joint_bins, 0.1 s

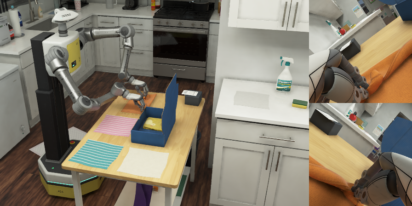R joints 38 34 -70 104 -13 -75 88, 653 -87 32, 38 -2 -93, 93 -3 38, 0, tips 19 51 132, 26 56 136, 5 47 131, -11 53 132. L joints 104 19 -143 110 -164 67 -20, 619 131 31, 35 -2 -94, -94 4 -35, 0, tips 17 -43 134, 26 -55 136, 7 -54 135, -11 -53 131. Torso joints 741. Base. Camera 1223 -2333 1245, -19 87 -45, 98 21 0

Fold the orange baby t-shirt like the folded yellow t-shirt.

128 128 128 128 128 128 128 54 127 116 130 129 138 129 128 136 129 128 134 128 128 128 128 128 128 128 128 57 126 141 130 129 118 129 128 120 129 128 122 128 128 128 128 128
